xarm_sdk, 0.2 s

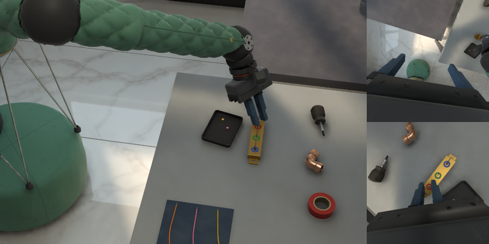R 909 -355 849, 36 -35 -87, -69 -72 0, 18. L 808 -32 1105, 0 0 -100, 0 -100 0, 110. Camera 855 -1449 1988, -9 68 -73, 99 12 -1
right.set_servo_cartesian([908.9, -354.5, 848.7, -179.8, -30.1, -43.9])
right.set_gripper_position(139)
left.set_servo_cartesian([808.4, -31.8, 1105.1, -179.9, 0.1, 0.0])
left.set_gripper_position(850)

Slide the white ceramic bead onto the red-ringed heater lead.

right.set_servo_cartesian([903.4, -352.6, 891.6, -179.9, -30.2, -43.9])
left.set_servo_cartesian([808.3, -31.7, 1105.3, -179.9, 0.1, 0.0])
